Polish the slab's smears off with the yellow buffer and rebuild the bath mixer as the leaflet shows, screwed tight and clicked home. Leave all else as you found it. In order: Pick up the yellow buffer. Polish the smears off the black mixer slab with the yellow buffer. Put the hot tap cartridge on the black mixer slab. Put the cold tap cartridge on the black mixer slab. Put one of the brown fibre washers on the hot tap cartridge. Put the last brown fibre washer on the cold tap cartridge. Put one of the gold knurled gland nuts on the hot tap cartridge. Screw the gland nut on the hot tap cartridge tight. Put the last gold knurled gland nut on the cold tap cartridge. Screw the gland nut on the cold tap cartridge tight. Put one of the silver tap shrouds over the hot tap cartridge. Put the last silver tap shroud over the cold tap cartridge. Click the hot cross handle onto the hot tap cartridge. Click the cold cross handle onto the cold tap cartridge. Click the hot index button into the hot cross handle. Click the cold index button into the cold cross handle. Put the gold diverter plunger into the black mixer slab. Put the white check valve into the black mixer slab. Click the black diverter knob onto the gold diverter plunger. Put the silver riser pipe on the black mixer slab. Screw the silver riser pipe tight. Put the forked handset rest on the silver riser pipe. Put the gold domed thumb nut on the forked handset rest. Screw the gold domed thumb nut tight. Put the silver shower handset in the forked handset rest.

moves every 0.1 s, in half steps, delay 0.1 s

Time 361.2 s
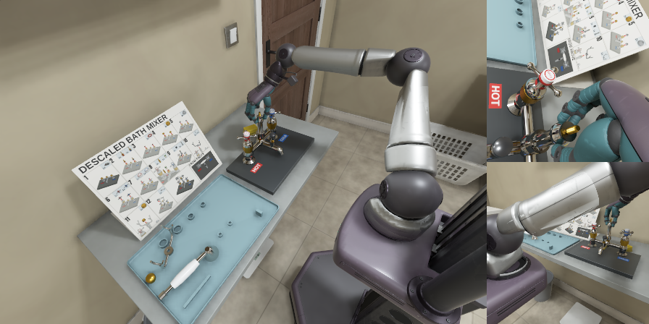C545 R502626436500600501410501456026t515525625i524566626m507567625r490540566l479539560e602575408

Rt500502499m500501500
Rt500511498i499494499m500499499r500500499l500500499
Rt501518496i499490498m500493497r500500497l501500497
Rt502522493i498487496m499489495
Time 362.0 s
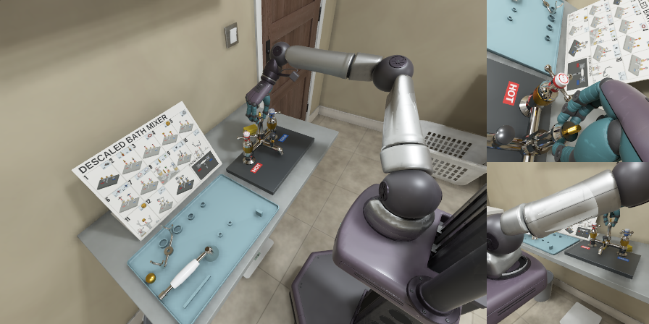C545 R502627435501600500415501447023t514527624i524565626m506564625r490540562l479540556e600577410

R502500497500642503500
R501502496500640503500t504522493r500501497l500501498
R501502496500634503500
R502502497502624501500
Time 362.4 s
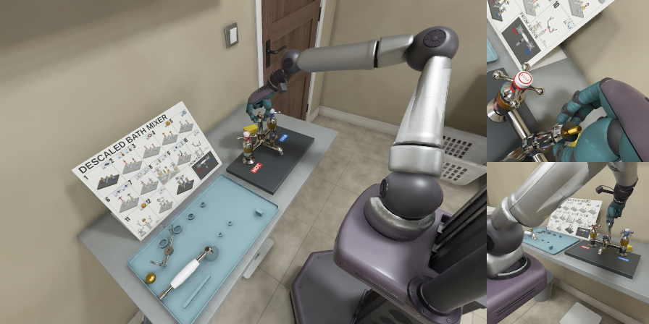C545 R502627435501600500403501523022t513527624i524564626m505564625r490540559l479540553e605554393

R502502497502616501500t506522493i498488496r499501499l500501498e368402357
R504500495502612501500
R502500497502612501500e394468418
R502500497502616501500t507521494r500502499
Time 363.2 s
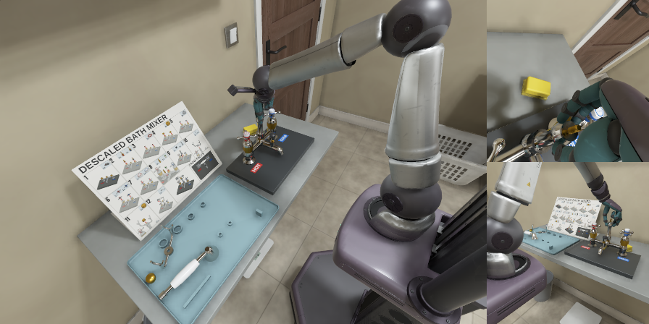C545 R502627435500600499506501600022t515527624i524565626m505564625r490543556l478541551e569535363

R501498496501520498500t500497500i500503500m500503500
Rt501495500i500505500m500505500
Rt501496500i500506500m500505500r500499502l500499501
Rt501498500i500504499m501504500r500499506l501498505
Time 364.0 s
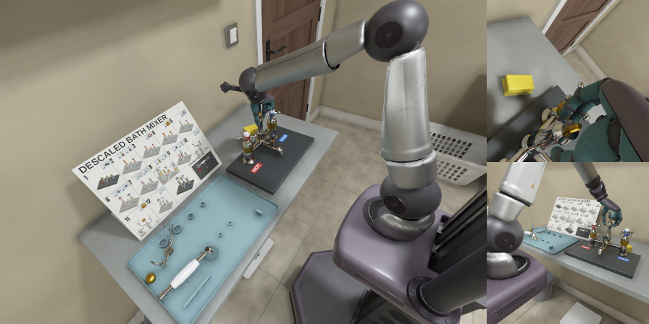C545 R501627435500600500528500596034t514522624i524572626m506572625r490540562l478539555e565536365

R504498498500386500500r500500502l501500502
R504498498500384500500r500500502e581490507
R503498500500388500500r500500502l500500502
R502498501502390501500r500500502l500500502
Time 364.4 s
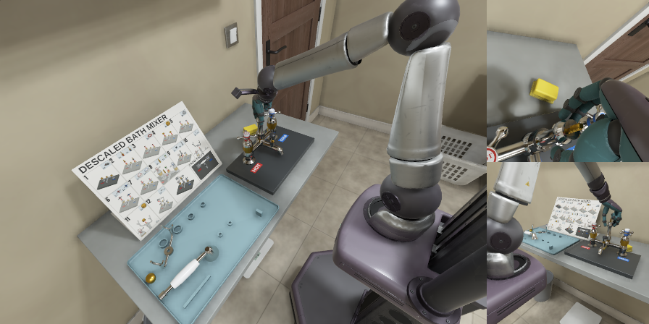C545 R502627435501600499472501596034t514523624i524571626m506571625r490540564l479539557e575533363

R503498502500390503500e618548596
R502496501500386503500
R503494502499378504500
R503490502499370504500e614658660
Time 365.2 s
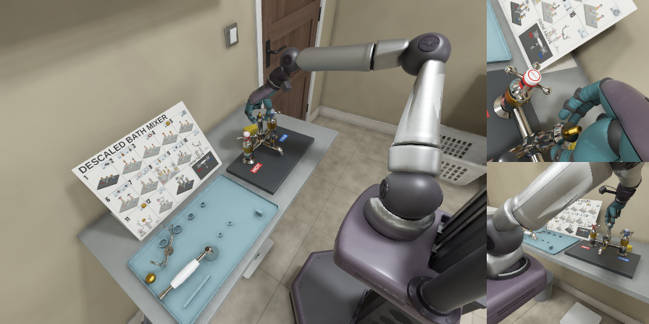C545 R502627435501600501401501487031t515524624i524570626m506570625r490540566l478539559e606565401

R500502497497418500500t500501500i500498500
Rt500507498i499494498m500497498r500500499
Rt501516495i498491497m500494497r500500497l501500497
R502498497t502522493i498488496m500492496
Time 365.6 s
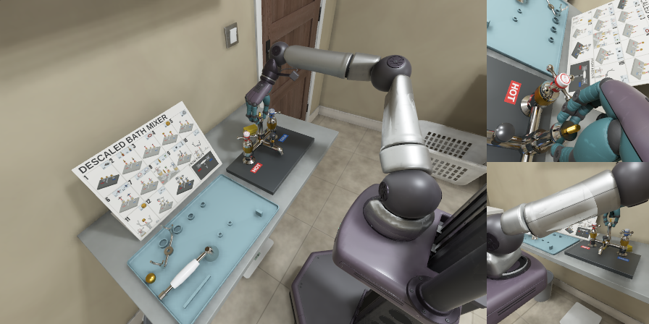C545 R502627436500600500423500437025t515526625i524566626m506565625r490540566l478539559e597579411

R502498497500498500500r500500497
Rm499491497r500500497l501500498
Rl501501498
R501498496500506500500r500500497l500500498
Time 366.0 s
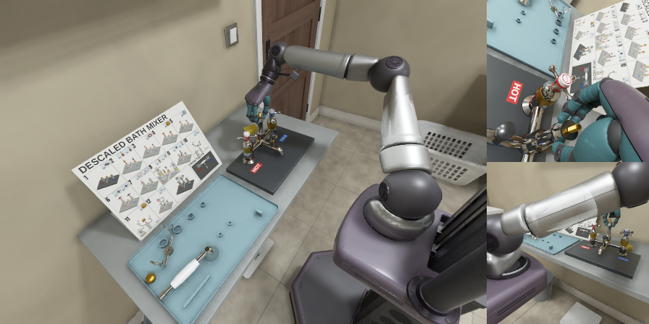C545 R502627436500600500424500435023t515528624i524566625m506565624r490540562l479539556e596579411

R501498496500544500500t502520494l500500498e537478485
R502496497500588500500r500501497l500500498
R504496495500624500500
R501498496502640501500
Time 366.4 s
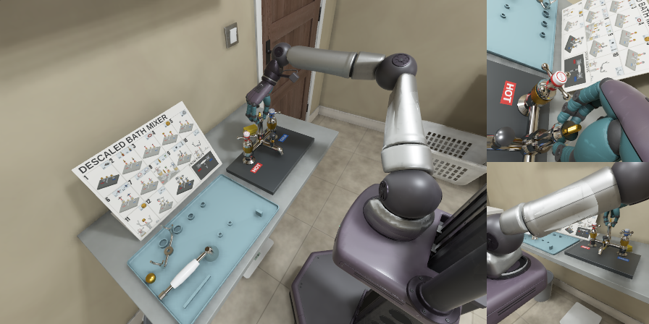C545 R502627435501600500412501453022t514528624i524565625m505565625r490540559l479540553e601576409

R501498496502642501500r499501498l500501499
R501500496502638501500
R501500496500630503500e393352344
R501500496502620501500r500501499l500501499
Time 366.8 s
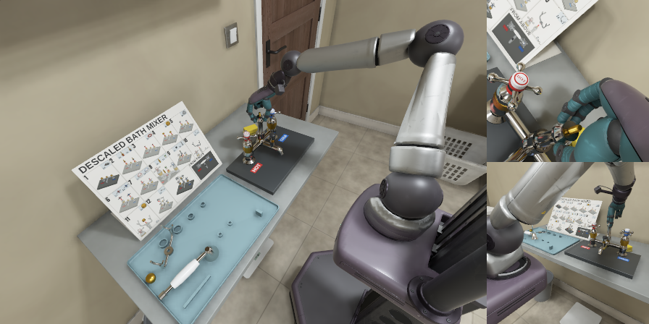C545 R502627435502600500405502531022t513528624i524565625m505565625r490542557l479541552e603550389

R501498496502614501500
R501498496502610501500e384452398
R502496497503610502500
R502498497503614502500t506520494r500501500
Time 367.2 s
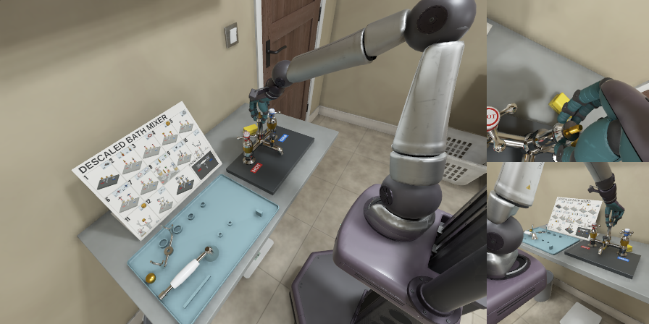C545 R502627435501600499445502584022t512528624i524565625m505565625r490542556l478541551e582534367

R501498498503626500500e412514495
R500498497503620500500t503512497i499493498m500494498
R500496497502584497500t499502500i500498500m500499500r500499500
Rt499498500i500501500m500502500
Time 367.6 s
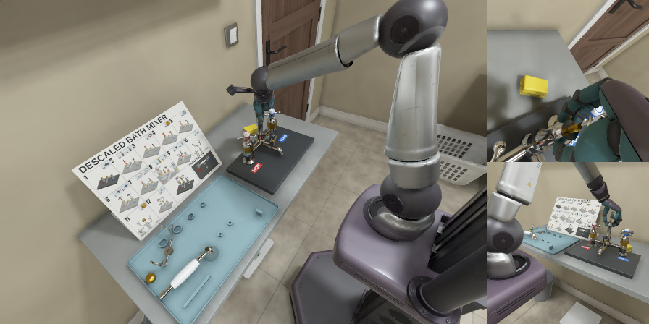C545 R502627435499600499511501599022t514528624i524566625m505565625r490543556l478542551e568535363

Rt499496500i500503500m500504500
Ri500503500
hold
hold
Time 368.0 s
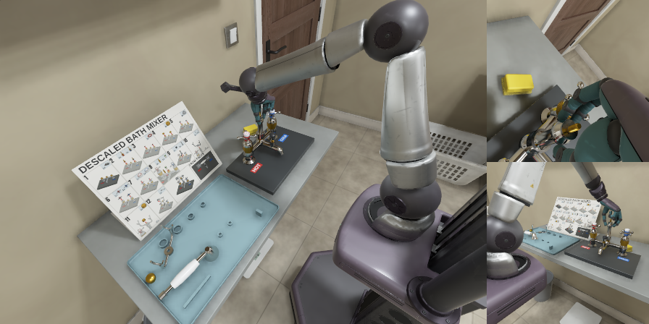C545 R502627435500600500529500596030t512525624i524569626m505569625r490542556l478541551e564536364

hold
R501500498500482500500t502499500i499501500r500499502l501498503
R503500500500438500500r500499506l501498505
R503500500499400502500t502499500m501501500r500499505l500499504
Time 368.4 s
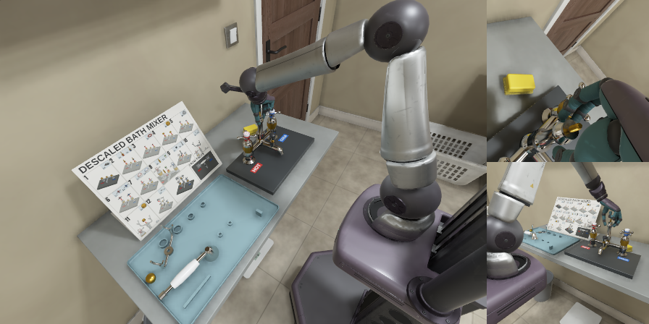C545 R501627435501600500523500597032t513524624i524570626m505570625r490541557l479540553e564536364

R506498499502384501500l500500502
R503498500502384501500r500500502l500500502e583492514
R503498500502388501500r500500502
R503498502502392501500r500500502
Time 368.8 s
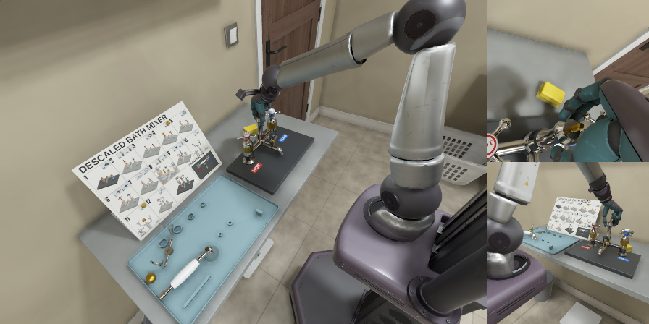C545 R502627434501600500460501592033t515523624i523571626m506571625r490541562l478539556e575533363

R503498502500394503500r500500502l500500502e618552602
R502496501500388503500r500500502
R503492502499380504500
R504490505499368504500r500499501l501500501
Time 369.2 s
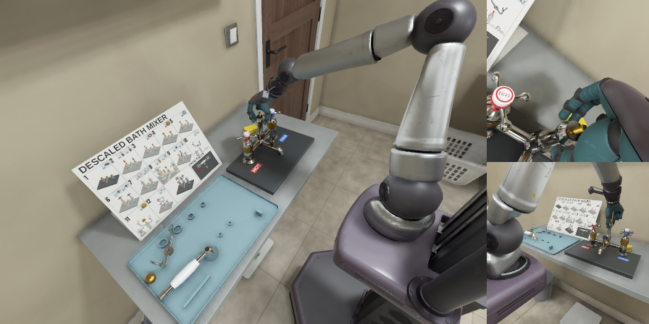C545 R501628434502600500413502550033t515523624i523571626m506571625r490541565l478539559e593540378

R505490504499360504500i500498499m500499500
R505494504499356502500t500504500i500494499m500495500r500500501e501670630
R503498500499354502500i500495500
R503500500497382500500t500504500m500495500
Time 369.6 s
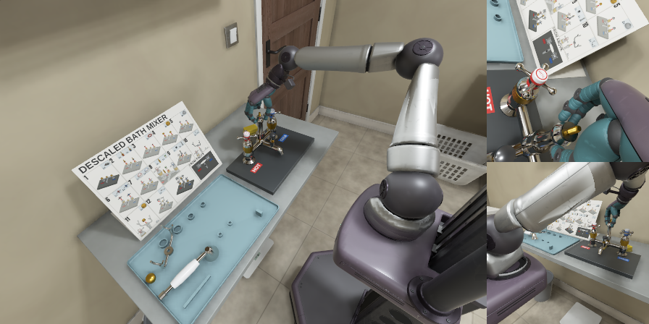C545 R502627435501600501404501473028t515525624i523567625m506568625r490540566l479539559e605566402

R502500497497428500500t500499500i500501500m500495500
R502500497497468500500t500501500i500498500m500499500
Rt501510498i500494499m500497499r500500498l500500499
Rt501516496i499491498m500494497r500500497l500500497
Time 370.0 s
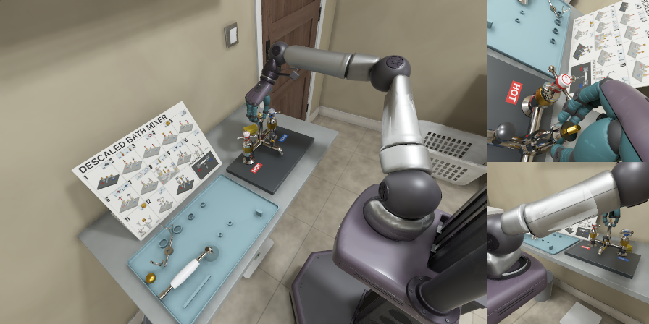C545 R502627435500600500423500436026t515525624i524567626m506566626r490540566l479539559e597579411

Rt501516495i499491497m500492496
R502500497500512500500t502518495i498490497m499491496r500500497l501500497
R502498497501552498500t502519494i498490497r500500497
R502498497501598498500r500500497l501501498
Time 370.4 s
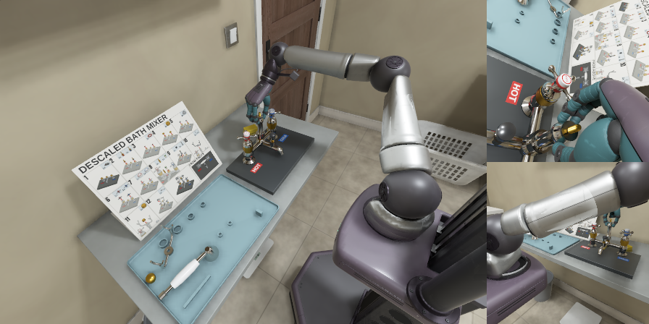C545 R502627435500600500421500438023t514527624i524565625m506565625r490540562l479539556e596579411

R502498497500630500500i499490497r500500497l500500498e568388419
R502500497500642503500
R501500496500640503500r500501497l500500498
R501502496502636501500
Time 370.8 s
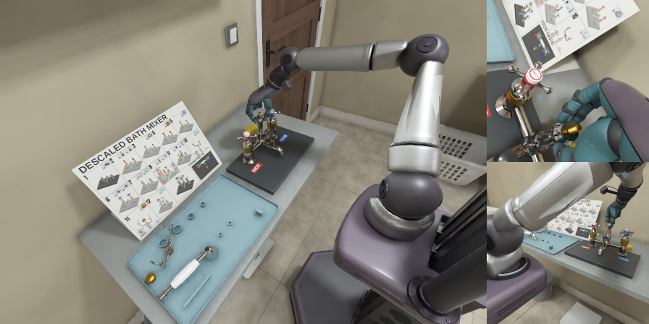C545 R502627435501600500400501505022t514528624i524565625m505565625r491540559l479540554e606563400

R501502496502626501500
R502500497502618501500t504519495r499501499l500501499e370392354
R502500497502610501500
R502498497502608501500
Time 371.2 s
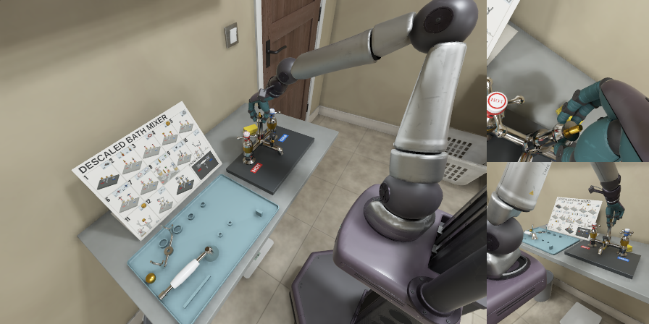C545 R502627435501600499429501570022t513528624i524565625m505565624r490541557l479541552e591538375

R502498497502608501500t505519494r500501499l500501499e403480435
R501498498503616500500
R501500498503628500500
R500498497504616498500t502510497i499494498m500494498e419524513
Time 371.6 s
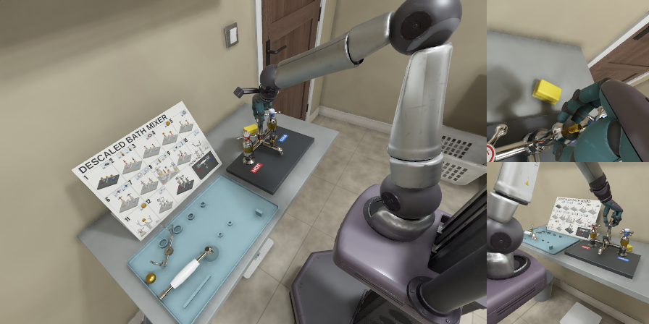C545 R502627435500600498485502599022t514528624i524566625m505566625r490542556l478542551e574533362

R500498497504578498500t499501500i500499500m500499500
Rt499498500i500502500m500502500
Rt500497500i500504500m500504500
R501498498500504500500
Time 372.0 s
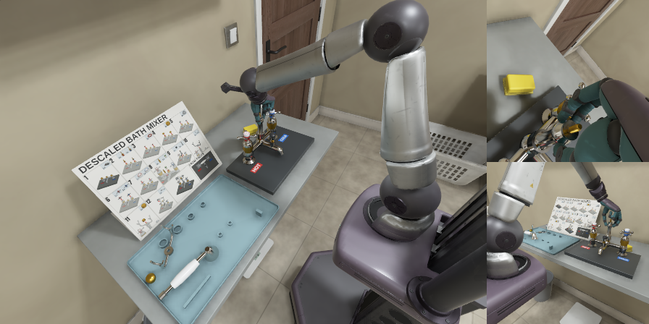C545 R502627435500600500528500596026t513526624i524567625m505568625r490542556l478542551e564536364

R503498500
R503498500500480500500t500498500r500499502l500499501
R503500500500434500500t501498500r500499504l500500503
R503500500500396500500m501500500l500499504
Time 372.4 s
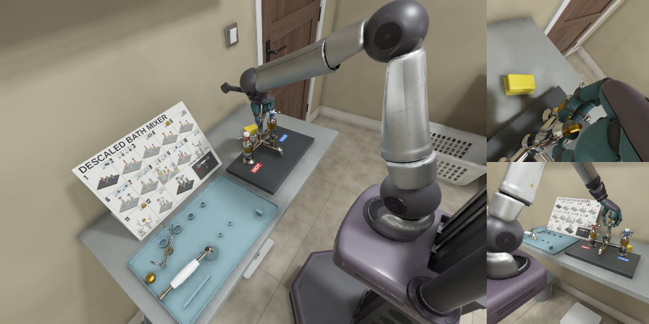C545 R501627435500600500523500597031t513524624i524570625m505570625r490542557l478541552e564536364

R504498498500384500500i499501500r500499506l501498506
R504498498500386500500m501501500r500499505e582494515
R503498500502392501500r500499505l500500502
R502500501500394503500r500500502l500500502
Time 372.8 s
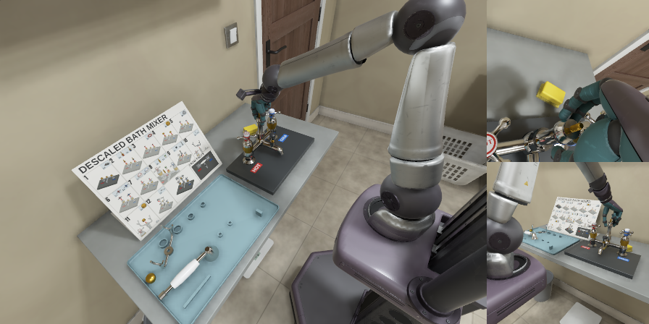C545 R502627435501600499459501591033t514523624i523571625m507571625r490540564l479539558e575533362

R502498501500394503500t501500501r500500501e618550602
R500496503500388503500
R503492502500380503500
R503490502499370504500
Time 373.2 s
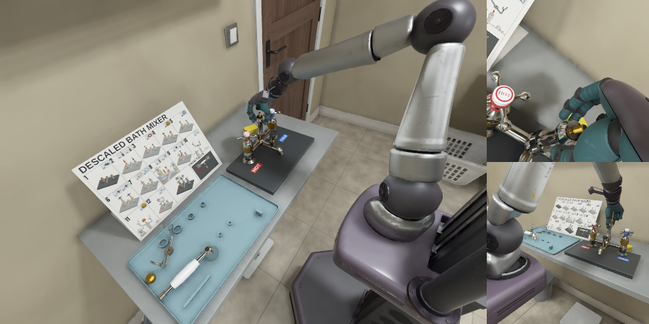C545 R502628435502600500413502550033t515523625i523571625m507571625r490540565l478539559e593540377

R505490504499360504500t500502500m500499500r500500501
R503494502498356503500t500506500i500496500m500496500e505670633
R502498501498354503500m500496500
R501500498498382503500t500505500i500496500m500496500
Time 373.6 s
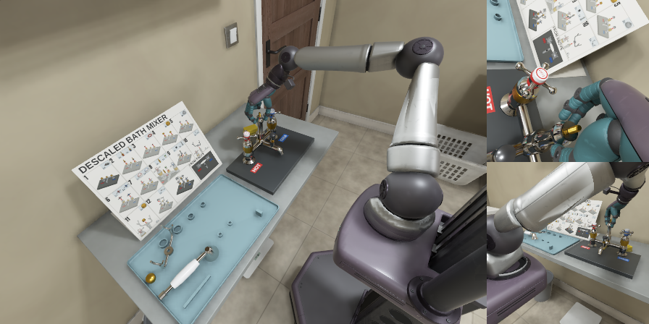C545 R502627435501600501404501473028t515526625i523569625m507569625r490540566l478539559e605565401

R502500497497426500500t500499499m500496500
Rt500502499i501500500m499500500
Rt500510498i500496499m500497499r500500499l501500499
R501500498500498500500t501519495i499492498m500494497r500500497l501500497
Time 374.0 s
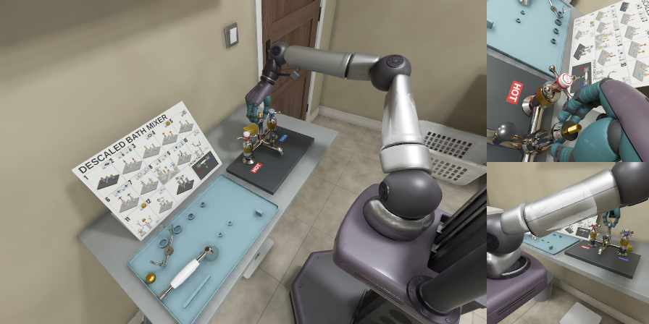C545 R502627435500600500423500436026t516527624i524568625m506567625r490540566l478539559e597578411

Rt501519495i499491498m500491497
R500500497500512500500t501519494r500500497l501500497
R498498496500552500500i498491497m500490496r500500497
R498498496500596500500r500500497l500500498
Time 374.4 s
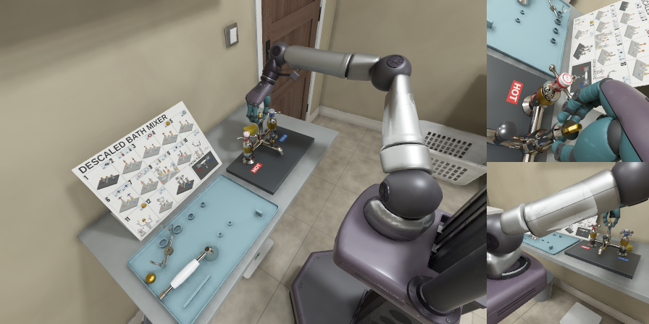C545 R502627436500600500421500438023t515529624i524566625m506567625r490540563l479539556e596578411

R499498494500630500500t502521493i498491497r500500497l500500498e565390419
R501500496502642501500r500500497l500500498
R498500496500640503500i499491498l500501498
R498502496502636501500r500501498l500501498
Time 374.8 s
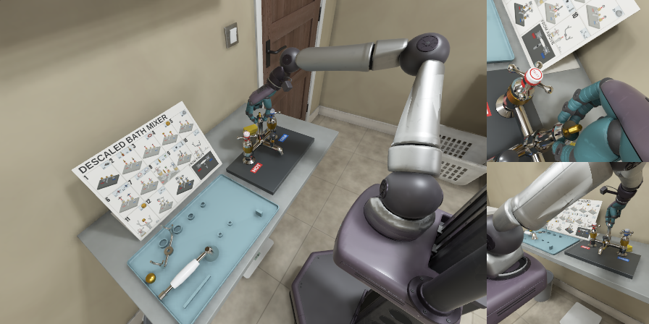C545 R502627435502600500400502506023t515529624i524566625m507566625r491540559l479540553e606562399

R500502497502626501500
R500500497502616501500
R501500498503608502500t505522493m499490497r499501499l500501499
R501500498503606502500e390462407
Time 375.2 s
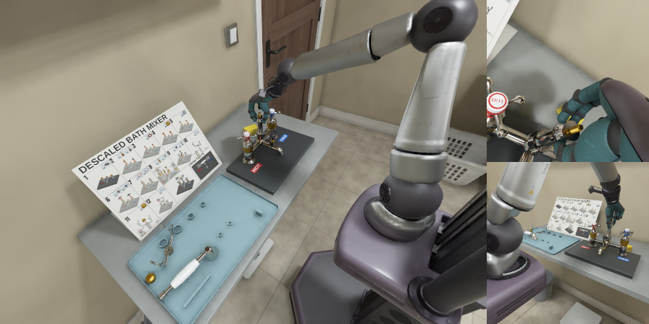C545 R502627435501600499429501570022t513529624i524565625m507567624r491541558l479540552e590538374

R501498498502608501500
R500498500502614501500m500489496r500501499
R500500500501626498500
R498498499502616497500t502512497i499495499m500494498
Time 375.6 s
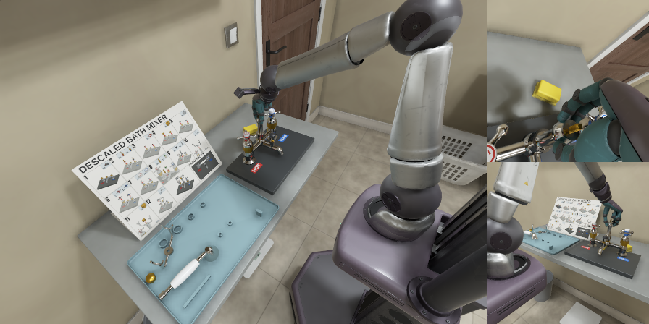C545 R502627435499600499485501599022t515529624i524566625m506567625r490542556l478541551e573533362

R498498499502578497500t500501500i500499500m500499500r500499500
R501498498502538497500t500498500i500502500m500502500
Rt500497500i500504500m500504500
hold
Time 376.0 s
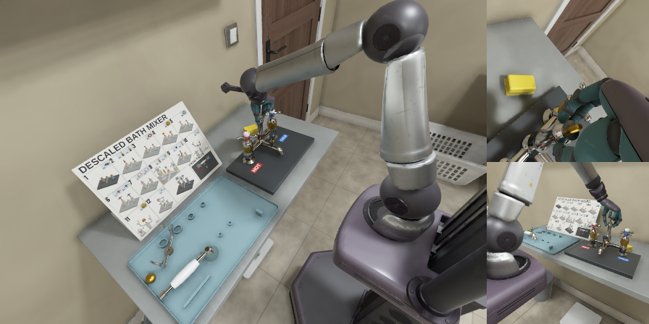C545 R501627435500600500528500596027t514527624i524568625m506569625r490541556l478541551e563536362

Rt500498500i500502500
Rt501498500m499500500r500500503l501498502
Rt501498500m500499500r500499503l500498505
R501500498500478500500t501498500r500499507l500498505
R501500498500434500500i499500500e548484494
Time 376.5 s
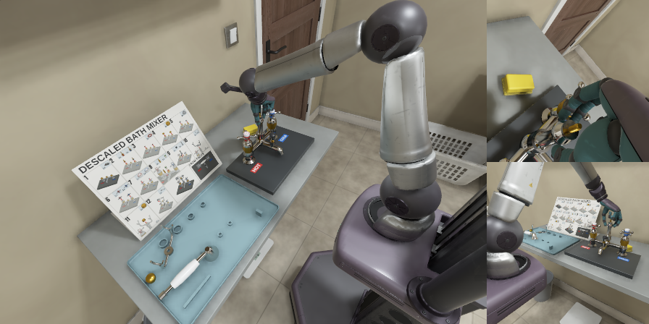C545 R502627435500600500528500596032t515524624i524570625m506571625r490541559l479540553e562536362

R503500500499398502500
R506498499500386500500r500500502l501500502
R503498500500388500500r500500502
R503498500502392501500m500501500
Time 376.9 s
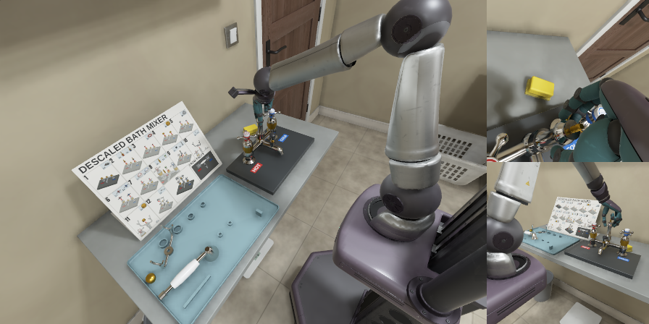C545 R502628435501600499483501598032t515523624i523570625m506570625r490540564l478539557e572533362

R502500501502394501500l500500502e603526572
R503498502500394503500
R503496502500388503500
R503492502499378504500
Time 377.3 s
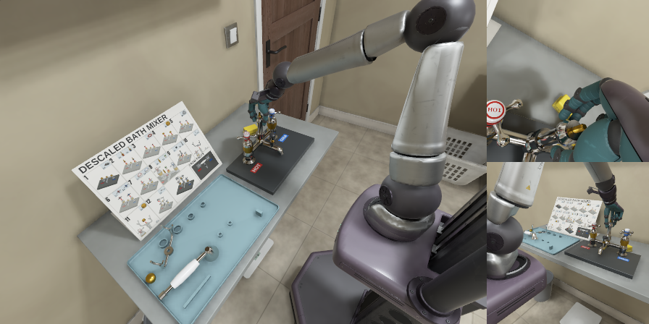C545 R502628434502600500428502570033t515523624i523570625m506571625r490540566l479539559e587536371

R503490502499368504500
R502490504499360504500t500501500i500499500m500499500
R503492502498356503500t500505500i500495500m500495500
R502498501499354502500e451648609
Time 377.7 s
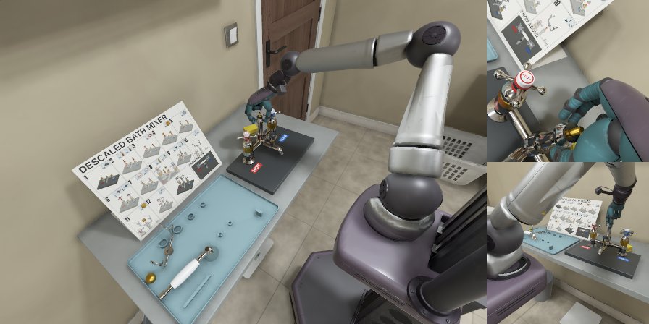C545 R501627435502600501400502504033t515523624i523570625m506571625r490540566l479539560e604558396

R503500500499382502500t500499500i500495500m500495500
R502502497497428500500t500498500i500499500m500495500
Rm500495500
Rt500502500i500498500m500500499
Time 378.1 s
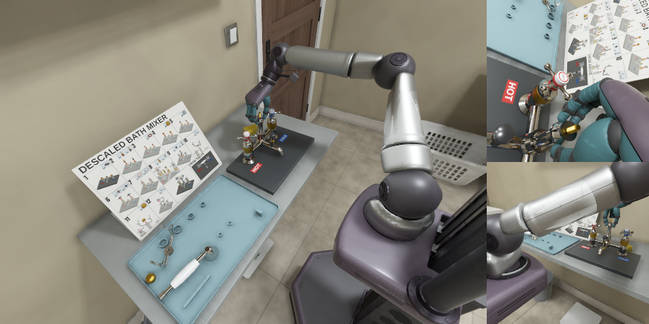C545 R501627436500600501421500439027t515524624i524567626m506565625r490540566l479539560e597577410

Rt501511498i500494498m500497498r500501499l500501499
Rt501519495i499490497m500493496r500500497l501500497
R501498498500510500500t502521493i498488496m500490496l501500497
R502498497500552500500t502520494r500500497l501501497
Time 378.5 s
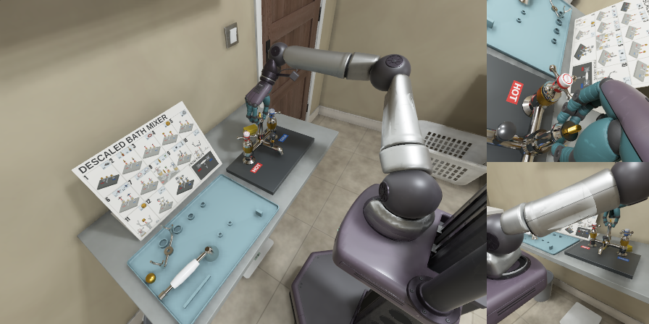C545 R502627435500600500424500436023t515527624i524565625m506565625r490540565l479539558e596578410

R502498497500596500500m499489496r500500497l501500497
R504498498500630500500t501513497i499492498m499493498r500500497l500500498
R502498497500642503500t502515496i499491498m500491497r500500497l500500498
R502500497502642501500t503518495i499489497r500500497l500500498
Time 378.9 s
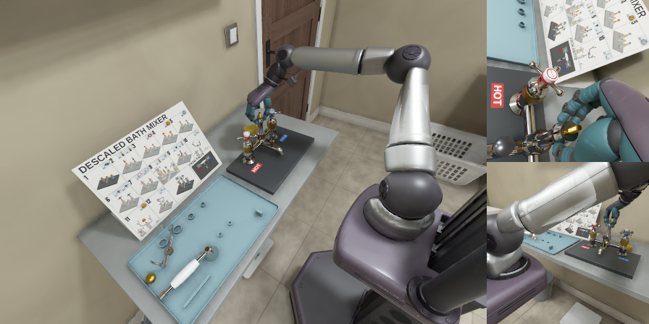C545 R502627435501600500404501474023t514527624i524565625m506565625r490540561l479539555e604568404

R502502497502636501500t504520494m500489496l500501498
R502502497502626501500i498489497r500501498l500501498e388368347
R502500497502614501500
R504500495502608501500t505520494l500501499
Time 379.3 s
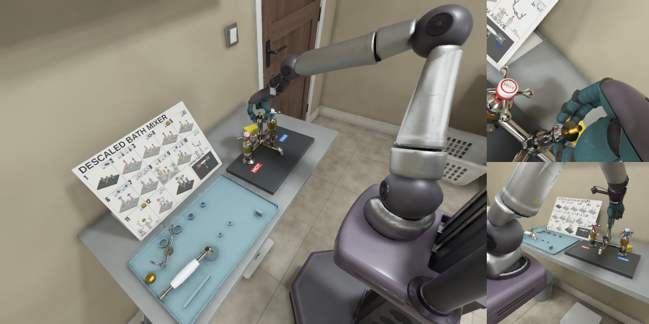C545 R502628435501600500414501551022t513527624i525564625m507565625r491540558l479540552e595542380

R504498495502606501500r499501499
R502498497502608501500
R501498496502612501500e416498465
R500498497503626500500t505519494r500502499
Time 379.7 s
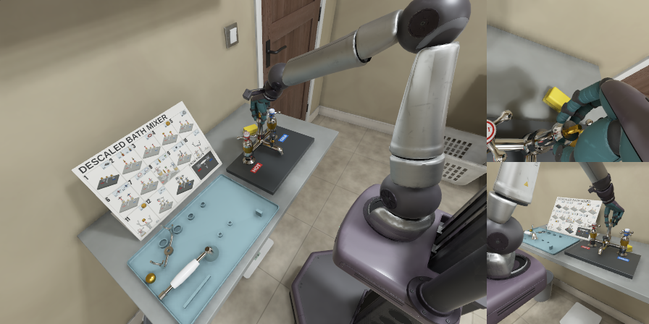C545 R502628435500600499459501591022t514528624i524565626m507565625r490541556l478541551e576533363

R500498497503620500500t503512497i498493498m499493498r500501500
R500498497504584498500t500502500i500499500m500499500r500499500
Rt499498500i500502500m500502500
Rt500497500i500504500m501504500
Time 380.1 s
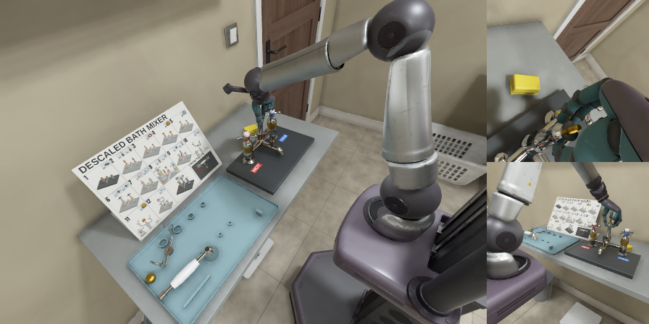C545 R502627435499600500523500597024t514527624i524565626m506565625r490542556l478541551e563535362

Rt501496500i500504500m500504500
Rt500498500
Rt500499500i500503500r500500502l500499501
Rt501500500i500502500r500499503l501497503
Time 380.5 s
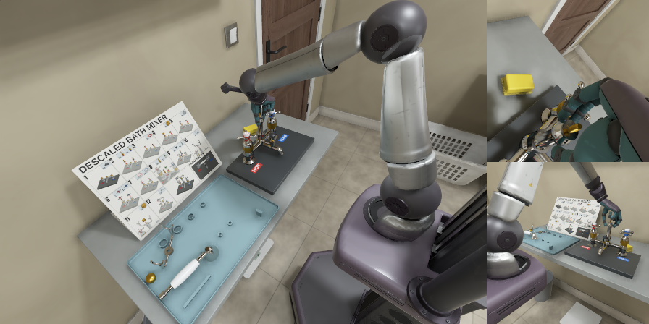C545 R502627435500600501529499596032t514523624i524570626m506570625r490541556l478541551e562536362

R501498498500482500500i499501500r500499507l501498505
R503500500499438502500
R503500500499400502500l500500503
R506498499500386500500r500500502e580482499
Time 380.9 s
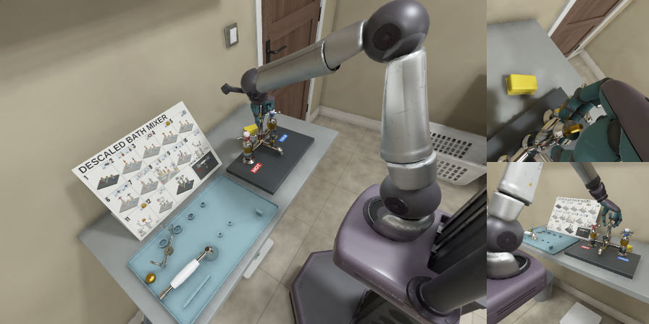C545 R501628435500600500517500598033t515523624i524571626m506570626r490540563l479539556e564535362

R504498498500388500500r500500502l500500502
R503498500502392501500
R502500501502396501500r500501502l501500502
R503498502502398501500e612542594
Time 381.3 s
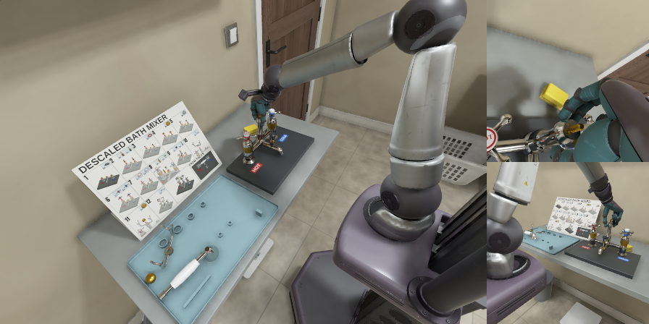C545 R502628435501600499454501589033t515523624i524571626m506570626r490540565l478539558e577533363

R503496502500392503500l500500501
R503494502500382503500
R503490502499372504500
R503490502499362504500
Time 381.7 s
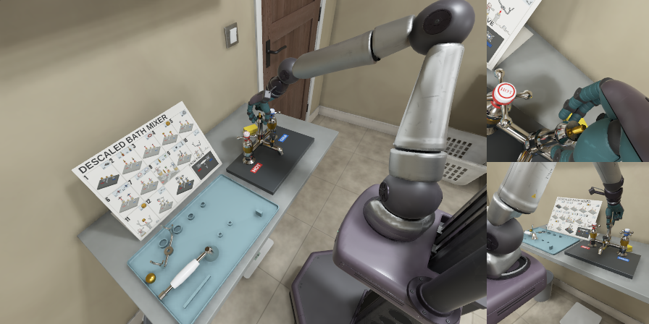C545 R502629435502600500411502545033t515523624i524571626m506570626r490541566l479539560e596543382

R503492502498356503500t500504501i500493500m500494500
R503496502498354503500
R503500500498374503500t500505500i500493500m500494500
R504502498497418500500t500502499i500497499m500499499
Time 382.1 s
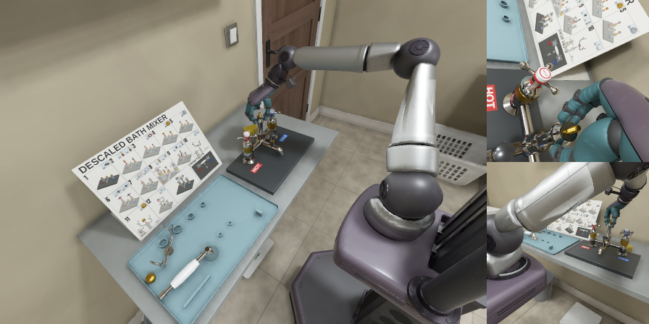C545 R502627436501600501406501467026t515525625i524567626m506566626r490541566l478539560e603568404

Rt500510497i499493498m500497498r500500499l500501499e470536522
Rt501518495i499490497m500493497r500500497l501500497
Rt502522493i498487496m500490496l501501497
R502500497500500500500r500500497
